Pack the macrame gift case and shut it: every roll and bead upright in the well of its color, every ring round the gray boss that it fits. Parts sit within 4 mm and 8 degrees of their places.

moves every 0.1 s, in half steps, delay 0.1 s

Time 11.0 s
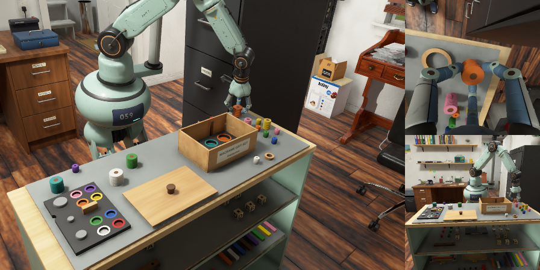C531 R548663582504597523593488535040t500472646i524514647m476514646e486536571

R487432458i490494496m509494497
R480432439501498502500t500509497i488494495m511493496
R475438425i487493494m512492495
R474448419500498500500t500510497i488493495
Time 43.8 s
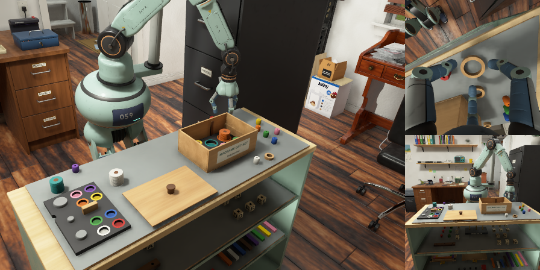C531 R534666573500600500597500477066t500459647i536520647m464521646e483532573

hold
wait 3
R500508500
R501516502
R503520501
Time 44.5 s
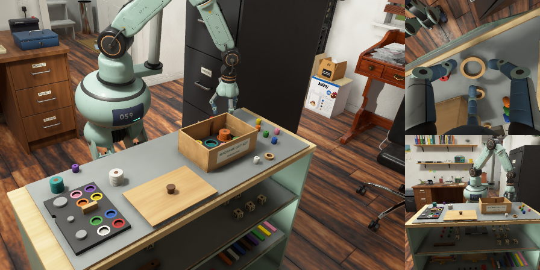C531 R534668573500600500597500477066t500459647i536520647m464521646e484534573

R502520499t500505500i496498500m504498500
R500514500
R500506500t500505500i496498500m504498500
R500502500t500505500i496497500m504497500
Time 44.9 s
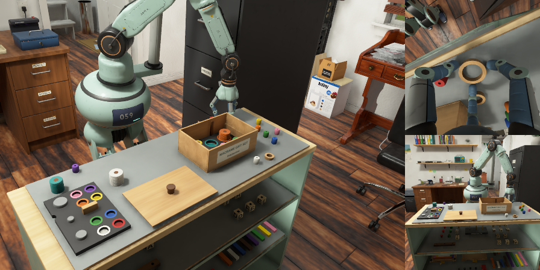C531 R534671573500600500597500477058t500464647i532519647m468519646e485535572

Rt500505500i496497500m504497500
Rt500505500i496497500m504497500
Rt500501500i499500500m501500500
Rt500504498i495497498m505497498
Rt500508497i490494496m510494496
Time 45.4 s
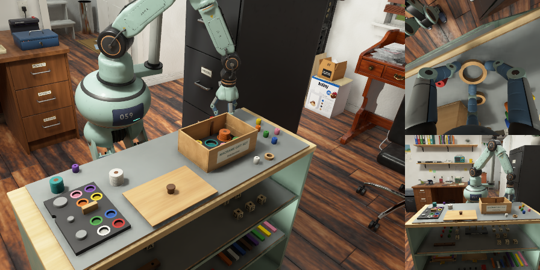C531 R534671573500600500597500477052t500467647i530517647m470518647e485535572

Rt500511496i486492495m513492495
Rt500510497i487493496m512493496
hold
hold
R500486500
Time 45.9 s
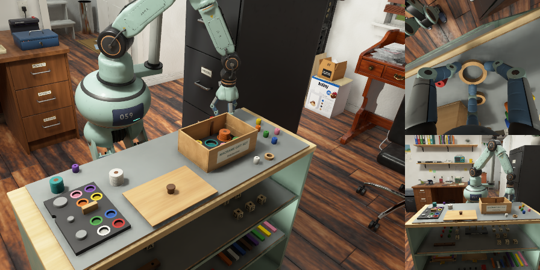C531 R534671573500600500597500477049t500468646i529516646m471517646e485535572

R499470498
R493450493
R484434482
R467428464
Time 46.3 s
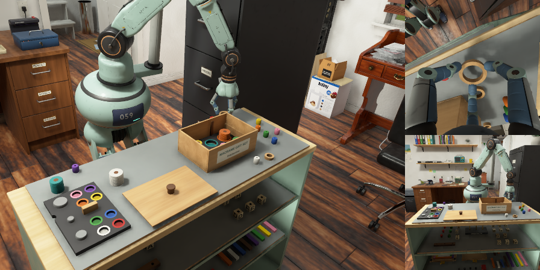C531 R533663572500600500597500477049t500468646i529516646m471517646e479529572

R454428447
R443440434
R436454427
R433466422
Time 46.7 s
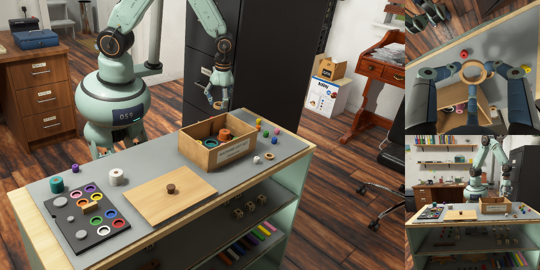C531 R523649560501600500597500477049t500468646i529516646m471517646e464519568

R432476420
R432484420
R431488419
R430492417
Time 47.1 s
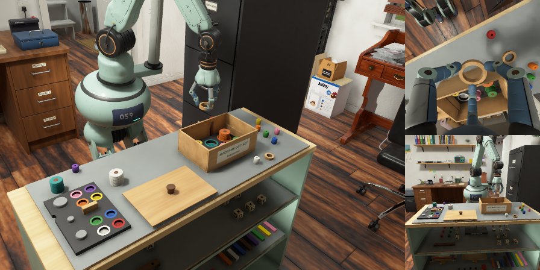C531 R508644542501600501597500477049t500468646i529516646m471517646e453515564

R430496417
R430498417
R430500417
R428504415
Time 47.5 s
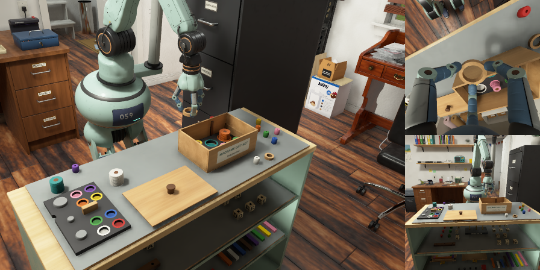C531 R492642525501600501597500477049t500468646i529516646m471517646e446514559

R428506415
R428506415
R430506417497500502500
R430508417
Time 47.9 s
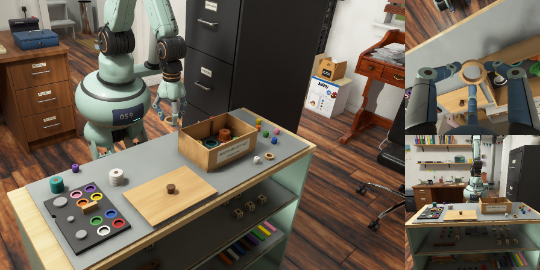C531 R477643506501600501597499476049t500468646i529516646m471517646e443516553

R430508417
R430508417
R428508415
R430506417
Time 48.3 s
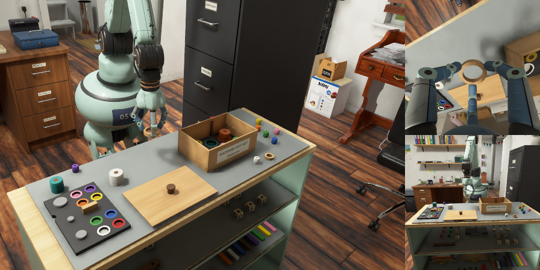C531 R461645489500600500597500477049t500468646i529516646m471517646e439519543

R430506417
R431508419
R431508419
R430506417
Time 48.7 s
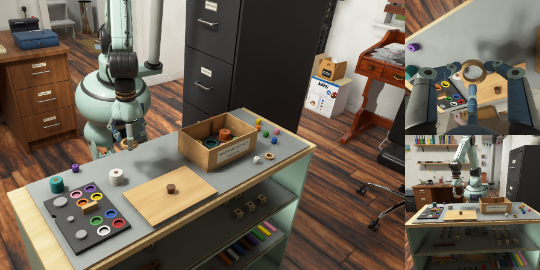C531 R446646471500600500597500477049t500468646i529516646m471517646e434525532

R430506417
R428506418
R428508418
R431510419
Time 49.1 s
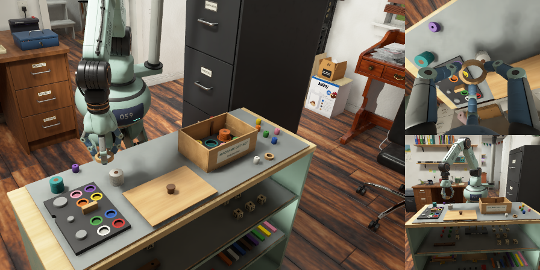C531 R430648453500600501597500476049t500468646i529516646m471517646e427534521

R431512419
R433520422
R437528429
R451538443
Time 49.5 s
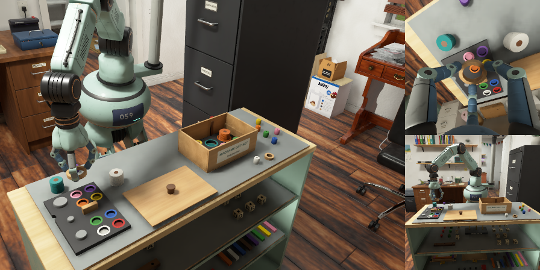C531 R417651437500600501597500476049t500468646i529516646m471517646e422544512

R468542461
R484536479
R495524492
R499512498
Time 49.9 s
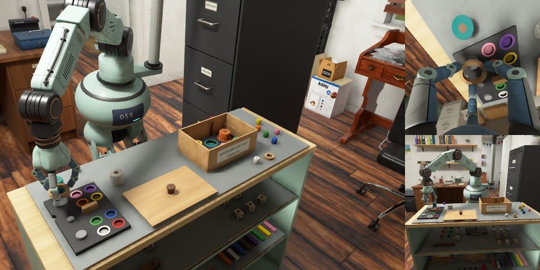C531 R409659428500600501597500476049t500468646i529516646m471517646e417556505

hold
hold
hold
hold
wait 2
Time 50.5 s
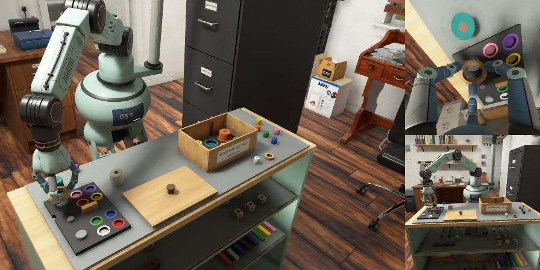C531 R409660428500600500597500476049t500468646i529516646m471517646e417557505

R498508501
R499518503
R499526503
R499528503
R498526501
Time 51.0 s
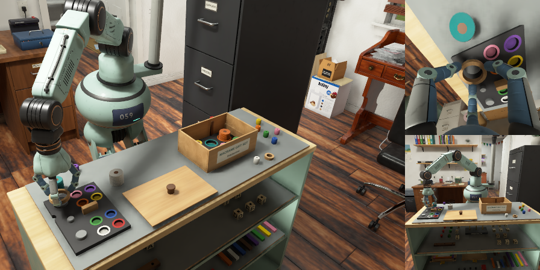C531 R409665429500600500597500476049t500468646i529516646m471517646e417559504

R500520500t500507498i490495497m508494498
R500512500t500502499i497498499m503498499
R500506500t500499500i501500500m499501500
Rt500497500i503501500m498502500
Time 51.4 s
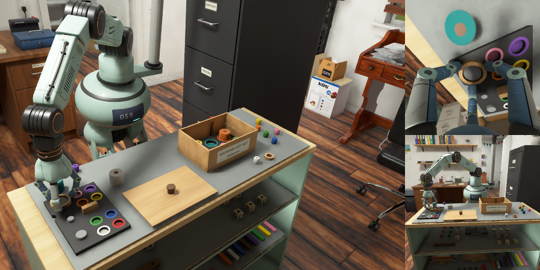C531 R409668429500600500597500476051t500467646i529517646m470517646e417560503

Rt500496500i504502500m497502500
hold
Rt500497500
R500498500t500498500i501501500
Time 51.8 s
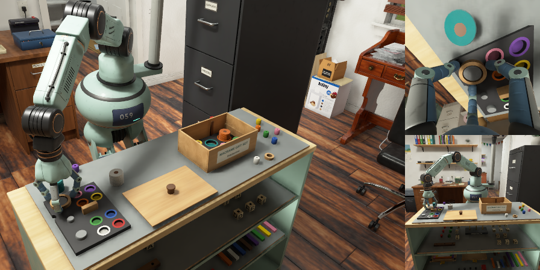C531 R409668429500600500597500476059t500463646i533518646m468519646e417560503

R500486500t500498500
R501474502m499500500
R509462511497502499500
R523458521497504499500
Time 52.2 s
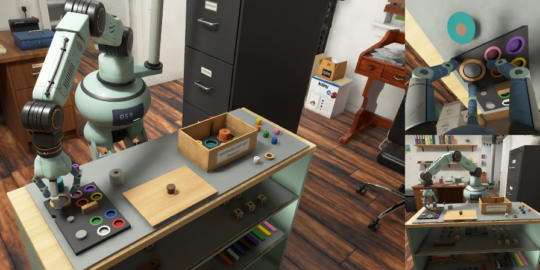C531 R410663430500600499597499476061t500461646i533519646m467519646e417556505

R544462538494508499500t500503500i496498500m504498500
R562472555492510498500i497499500m503499500
R574480566489510498500i496498500m504498500
R577488571489512498500t500499500i500500501m500500501
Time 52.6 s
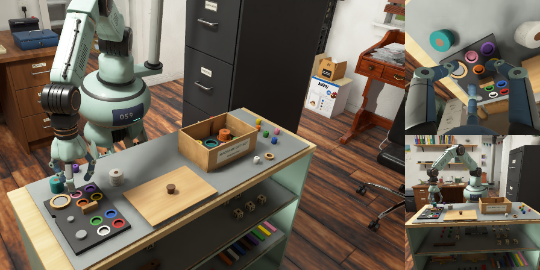C531 R422657440501600492595497470055t500464646i531518646m470518646e424541515

R577490571491512497500t500503499i495497499m504497499
R576492570491510497500t500501500i501500500m499500500
R565498560492508498500
R551506546494506499500t500499501
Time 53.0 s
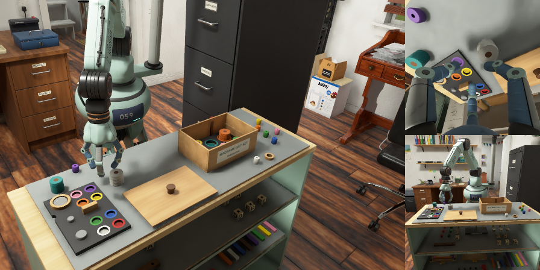C531 R438655454502599484592493463053t500465646i530517646m470517646e432531525

R532512527497504499500
R515516512499502498500
hold
R501504502
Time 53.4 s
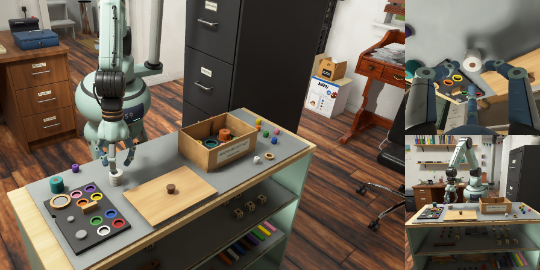C531 R442658458502598483592491461055t500464647i531517646m469517646e434530526

hold
R500500500
hold
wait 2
R500506500
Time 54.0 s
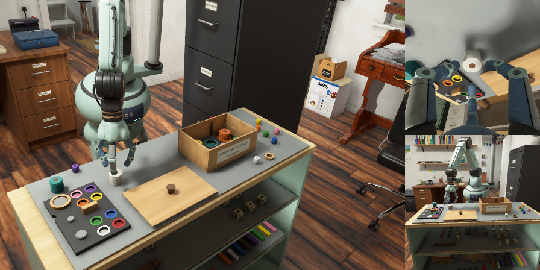C531 R442658458502598483592491461055t500464647i531517646m469517646e434530526

R500516500
R501524502
R501530502
R498526501
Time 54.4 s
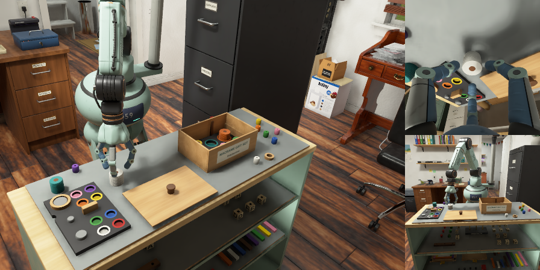C531 R442662459502598483592491461055t500464647i531517646m469517646e435533524

R498520501t500505500i496498500m504498500
R500510500
R500506500t500505500i496498500
Rt500505500i496498500m504498500
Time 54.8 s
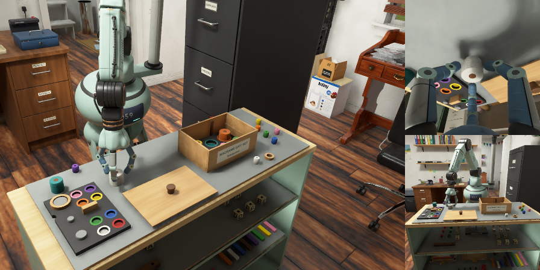C531 R442665459502598483592491461048t500469647i528516646m472516646e435534522

R500502500t500505500i496498500
Rt500505500i496498500m504498500
Rt500501500i499500500m501500500
Rt500504498i495497498m505497498
Rt500508497i490494496m510494496
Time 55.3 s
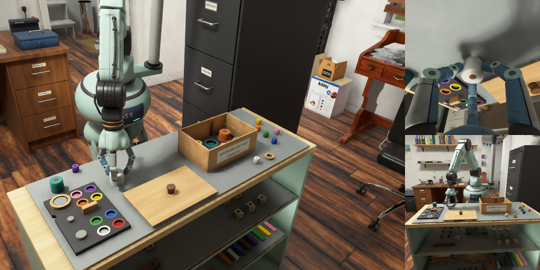C531 R442666459502598483592491461041t500472647i525515647m475515646e435534522

Rt500510496i488493495m512492495
hold
Rm511493496
Rm511494496
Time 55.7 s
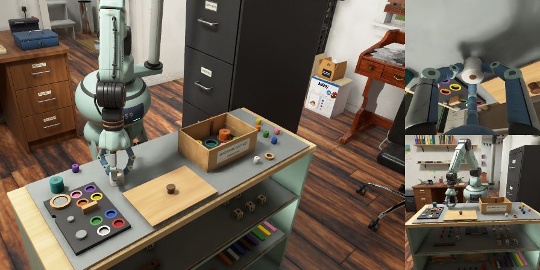C531 R442666459502598483592491461039t500473646i524514646m476514646e435535522

R500498500
R500488500
R504474502500502500500
R517456508500504500500
R531444515500504500500
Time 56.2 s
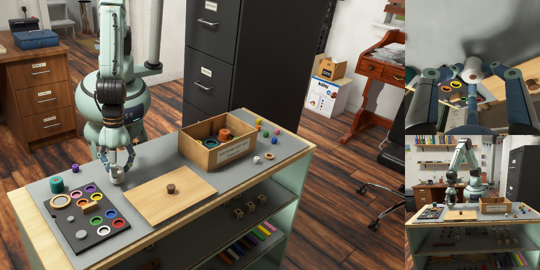C531 R443662459502598483591491460039t500473646i524514646m476514646e435533524

R551442524500504500500
R568444532500506500500
R579448537500508500500
R584454541502508499500
